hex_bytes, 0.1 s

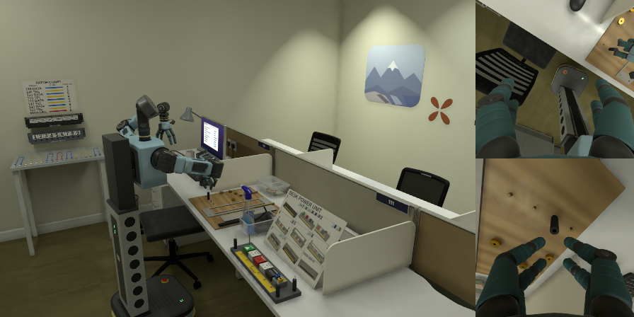R -199 825 2166, 14 97 22, -84 0 54, 25, tips 19 -21 131, 19 21 131, -19 21 131, -19 -21 131. L -483 546 2275, 0 100 0, 82 0 -57, 112, tips 19 66 131, 19 -66 131, -19 -66 131, -19 66 131. Base. Camera 1672, -1 28 96, 100 2 0

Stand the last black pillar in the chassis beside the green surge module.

808802823800800800C5A800800800800800800800800800800800800800800800800800800000800800800800800800800800800800800800800800800
